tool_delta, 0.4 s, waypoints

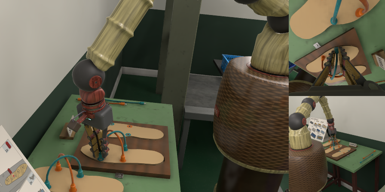R -85 537 763, 12 97 21, -86 -1 52, 12. Camera 589, 4 41 91, 100 -9 0

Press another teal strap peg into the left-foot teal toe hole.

R501498512501500500488
